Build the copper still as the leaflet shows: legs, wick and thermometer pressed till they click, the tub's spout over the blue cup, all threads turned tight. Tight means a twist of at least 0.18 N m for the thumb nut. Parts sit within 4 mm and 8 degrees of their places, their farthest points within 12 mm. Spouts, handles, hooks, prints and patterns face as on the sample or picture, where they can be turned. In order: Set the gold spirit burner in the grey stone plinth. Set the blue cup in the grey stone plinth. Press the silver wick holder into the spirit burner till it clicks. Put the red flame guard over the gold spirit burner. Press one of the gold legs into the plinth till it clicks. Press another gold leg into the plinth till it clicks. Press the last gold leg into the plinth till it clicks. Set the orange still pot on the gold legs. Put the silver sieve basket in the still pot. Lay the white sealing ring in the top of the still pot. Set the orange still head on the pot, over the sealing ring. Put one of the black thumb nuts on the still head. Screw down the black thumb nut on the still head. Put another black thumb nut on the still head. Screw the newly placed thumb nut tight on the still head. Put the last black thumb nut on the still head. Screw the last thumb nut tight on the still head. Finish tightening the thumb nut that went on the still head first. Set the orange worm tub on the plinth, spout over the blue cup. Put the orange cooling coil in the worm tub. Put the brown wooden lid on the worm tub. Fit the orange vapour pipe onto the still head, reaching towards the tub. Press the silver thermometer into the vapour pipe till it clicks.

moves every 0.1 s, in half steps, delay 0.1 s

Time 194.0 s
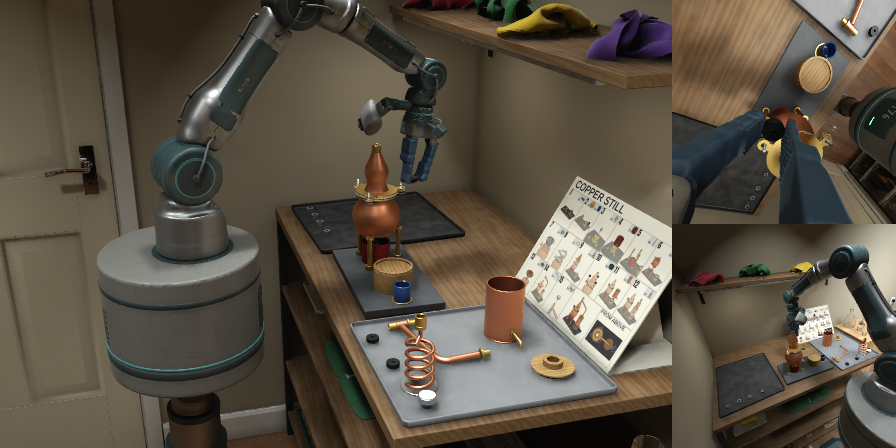C522 R545652695484598492413482455025e481542661

R499498498
hold
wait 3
R494498505
R489498514
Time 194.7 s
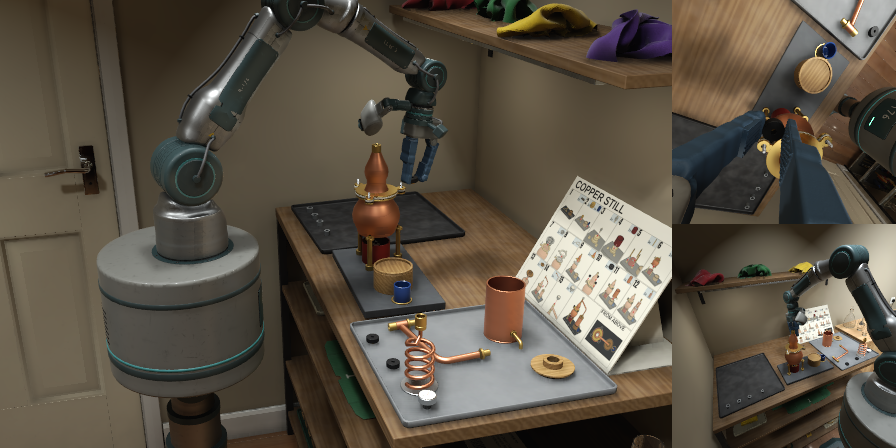C522 R545652695484598492413482455025e481542662

R482498528
R478498539501500502500
R475500542499500503500
R477500537
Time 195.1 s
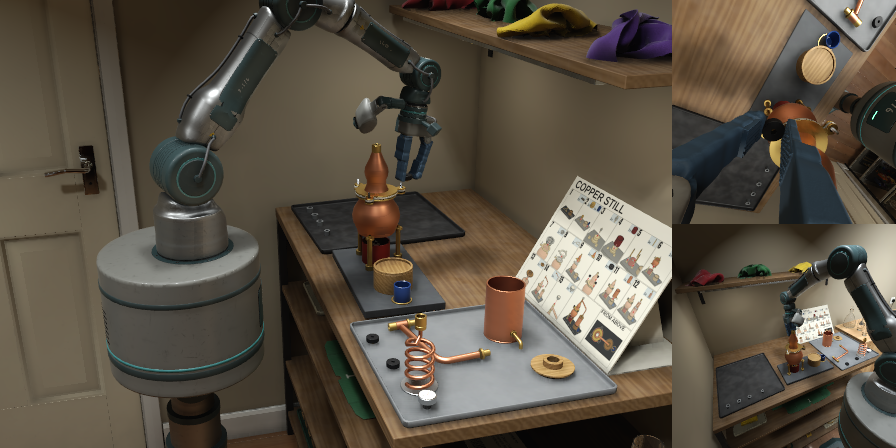C522 R541652703483598491413481455025e480543665

R484504523
R492506510
hold
hold
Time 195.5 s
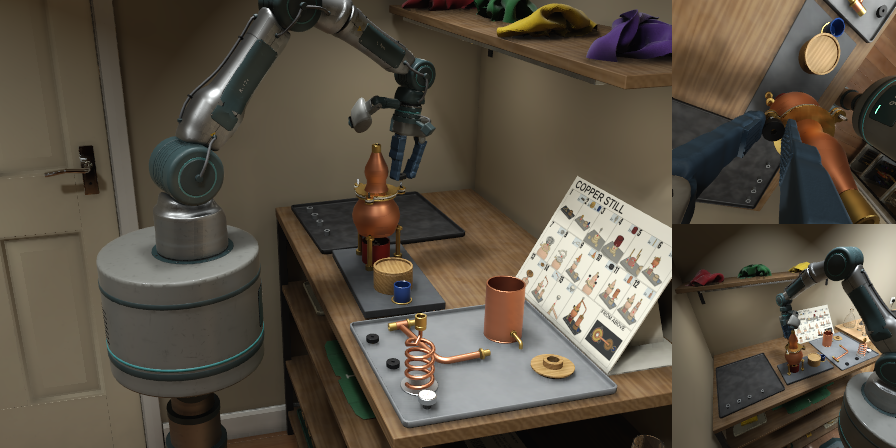C522 R539653706483598491413481455025e480543667

hold
R497498497
R497500499
R499504498
R499506498
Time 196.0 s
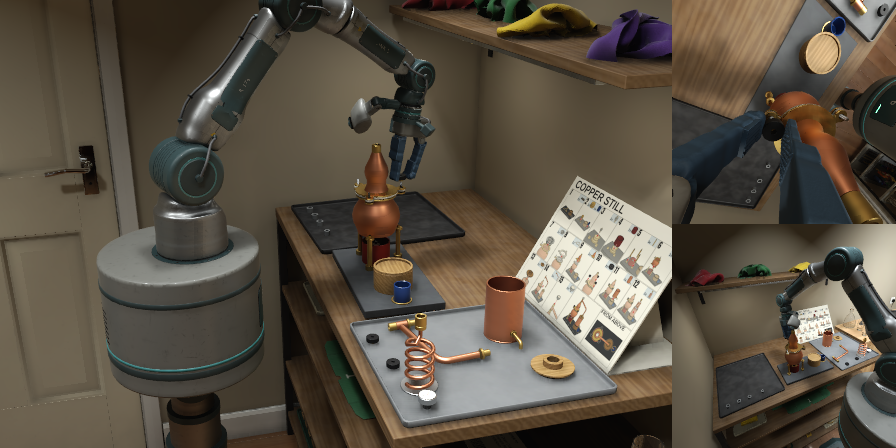C522 R539654706483598491413481455025e480543667

R498508496
R498508496
R498496496
hold
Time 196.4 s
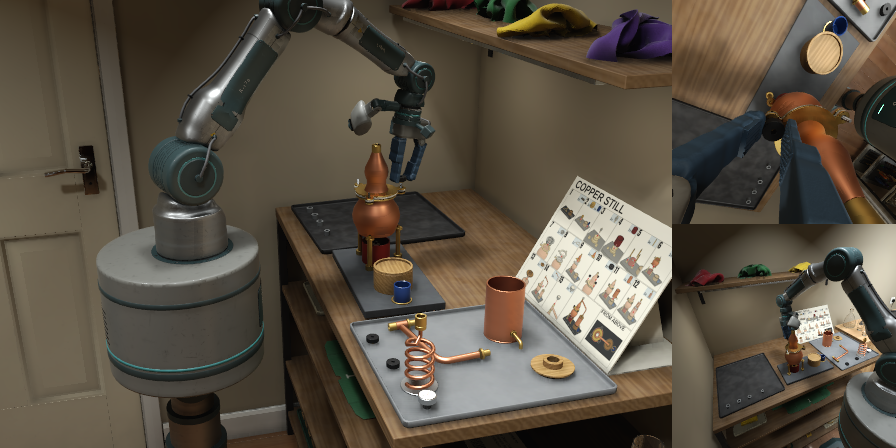C522 R539655706483598491413481455025e480544667

hold
R497498499
hold
hold
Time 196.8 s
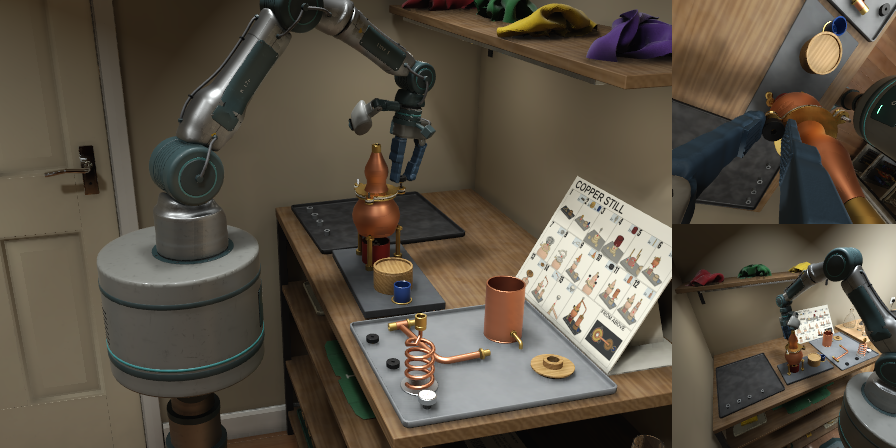C522 R539655706483598491413481455025e480544667

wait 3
R498496496
R498494496
R498496496501500502500
R498502496
R498508496
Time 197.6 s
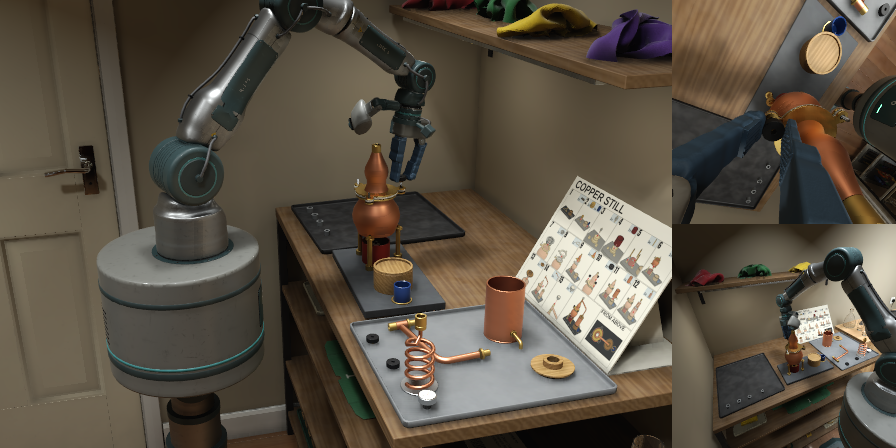C522 R539654706482598491413480455025e481544667

R498510496
R499496498
R499492498
hold
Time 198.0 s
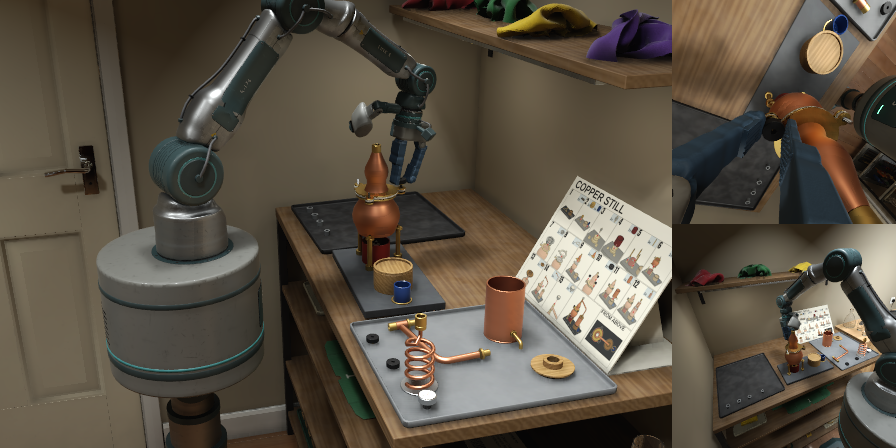C522 R540655706482598491413480455024e481544667

hold
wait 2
R499496498
R498494496
R498496496498500501500
